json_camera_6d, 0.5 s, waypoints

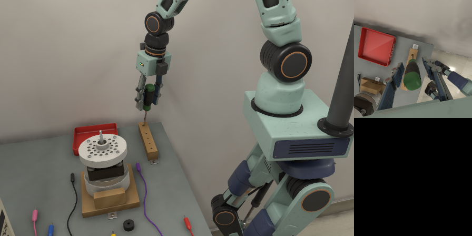R -101 -58 1093, -18 79 58, 71 -31 64, 56. Base. Camera 642, 0 -86 -51
{"arm": {"position": [-0.101, -0.058, 1.093], "rotation": [-0.683, -0.527, 0.506, 0.708, -0.308, 0.635], "gripper": 0.056}, "base": [0.000, 0.000, 0.000]}

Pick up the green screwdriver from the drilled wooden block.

{"arm": {"position": [-0.101, -0.058, 1.093], "rotation": [-0.683, -0.527, 0.506, 0.708, -0.308, 0.636], "gripper": 0.000}, "base": [0.000, 0.000, 0.000]}
